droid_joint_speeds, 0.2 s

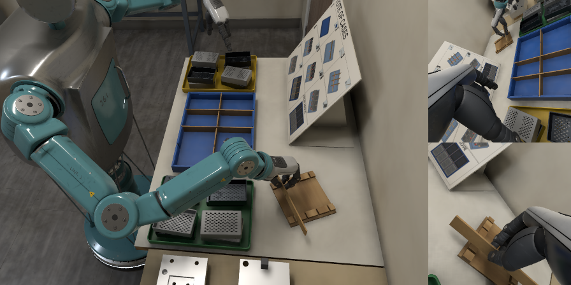R joints 64 34 -46 81 52 -64 9, 652 -212 56, 7 4 -100, 92 39 8, 0, tips 15 39 124, 21 53 125, 4 54 125. L joints 59 57 -23 121 85 -90 0, 450 243 191, 0 0 -100, -64 76 0, 72, tips 15 12 123, 16 -105 124, 6 -44 74. Torso joints 267. Base. Camera 593 -716 826, -13 63 -76, 99 11 -8

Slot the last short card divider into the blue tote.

[0.17, 0.17, -0.08, 0.33, 0.26, -0.17, -0.03, 1.00, 0.000, 0.000, 0.000, 0.000, 0.000, 0.000, 0.000, 0.000, 0.000, 0.00, 0.00, 0.00, 0.00, 0.00, 0.00, 0.00, 0.25, 0.000, 0.000, 0.000, 0.000, 0.000, 0.000, 0.000, 0.000, 0.000, 0.001, 0.000, 0.000, 0.00]
